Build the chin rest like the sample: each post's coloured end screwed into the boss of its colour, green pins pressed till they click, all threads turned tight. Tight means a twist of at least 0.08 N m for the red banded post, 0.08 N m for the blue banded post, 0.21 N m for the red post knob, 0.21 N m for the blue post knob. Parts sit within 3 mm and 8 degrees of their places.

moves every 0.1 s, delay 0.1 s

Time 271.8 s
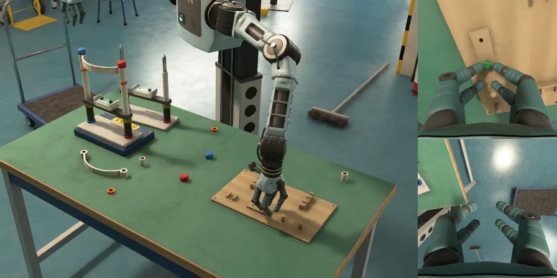C531 R355682797500600500430500571029t518477631i519523631m481523631r481478631e421637834 L547752560500600500578499563016t519517631i519485630m481485630r481516630e556648618

hold
hold
L500501500t500494499i500505500m500505500r500495500
L500502500
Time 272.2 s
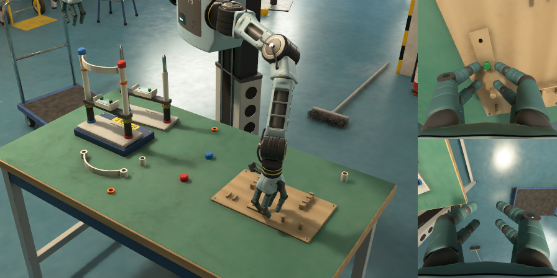C531 R355682797500600500430500571029t518477631i519523631m481523631r481478631e422637834 L547752560500600500578500563022t519519632i519481631m481482631r481519631e556647618

Lt500494500i500505500m500505500r500495500
Lt500499500i500501500m500501500r500499500
Lt500494498i500510497m500510497r500490497
Lt500488494i500519491m500519491r500481491
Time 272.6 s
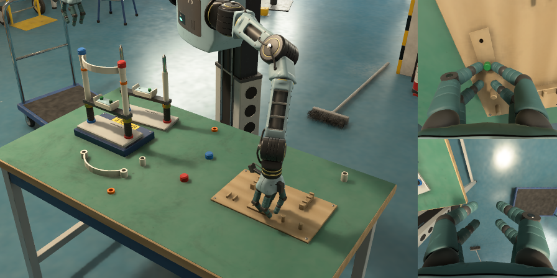C531 R355682797500600500430500571029t518477631i519523631m481523631r481478631e421637834 L547752560500600500578500563011t519513631i519486631m481486631r481514631e555647617

Lt500485493i500524488m500523488r500477488
L499498502t500487494i500520490m500514492r500485492
L496487505500502501500t500488495m500513494r500487494e515496509
L492475511500505501500i500519491m500512494r500488494e526491516
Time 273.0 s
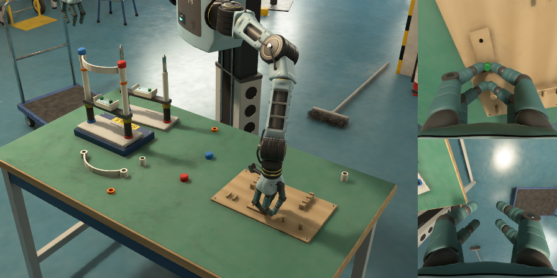C531 R355682797500600500430500571029t518477631i519523631m481523631r481478631e421637834 L547752560500600500578500563007t519511630i519488630m481495628r481506628e555647618

L479471526500514500500t500489495i500518491
L464474541499524500500t500489496i500518492m500511495r500489495
R500500501 L452479554499532500500i500517492
L445483561499536500500t500490496m500510495r500490495e520488518
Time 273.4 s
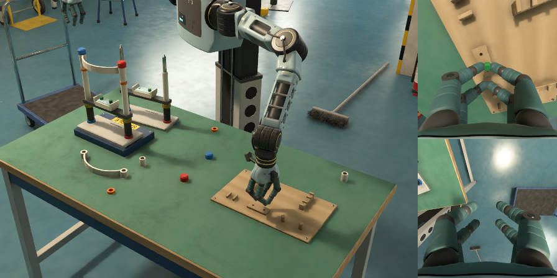C531 R355682797500600500430500571029t518477631i519523631m481523631r481478631e421637834 L541745567500600500585500553007t519511630i519488630m481495628r481506628e564644624

L442485565500538500500i500516493e513492513
L441486566500538500500m500509496r500491496e507494508
L442487567501538501500t500491497i500515494m500508496r500492496e501496501
L442487567501538501500i500514494e495498495
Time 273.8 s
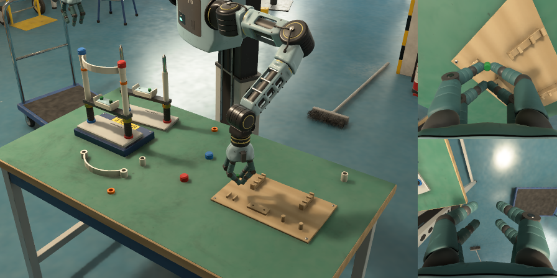C531 R355682797500600500430500571029t518477631i519523631m481523631r481478631e421637834 L523740587501600499599500514007t519511630i519488630m481495629r481506628e569640628

L442487567501538501500t500492497m500507496r500493496e488501489
L442486567501539501500i500513495m500507497r500493497e481504483
L442487568501539500500t500493497i500512495m500506497r500494497e472507476
L442487568501538500500e463510471
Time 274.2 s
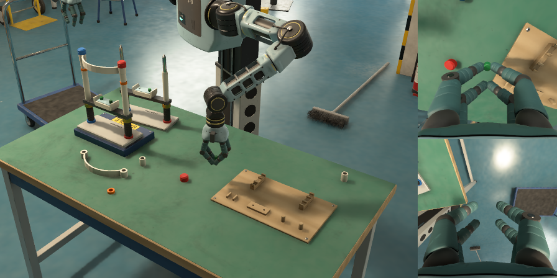C531 R355683797500600500430500571029t518477631i519523631m481523631r481478631e421637834 L504736609500600499596500472008t519512631i519488631m481494628r481506628e566640626

L442487567501538500500m500505497
L443486567501538500500m500505498r500495498
L443486567501538501500
L443487567501538501500
